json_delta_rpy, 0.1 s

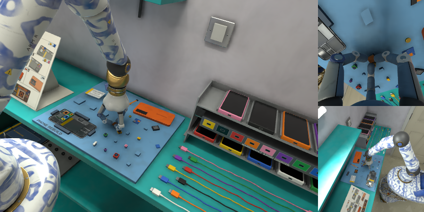R 471 -30 829, 0 0 -100, 48 -88 0, 16, tips 0 -17 133, 14 8 133, -13 8 133. Base. Camera -34 -390 1375, 76 30 -57, 47 -87 17

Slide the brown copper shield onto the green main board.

{"arm": {"position": {"x": -4.8, "y": 17.9, "z": 1.7}, "grip": 0.01}}
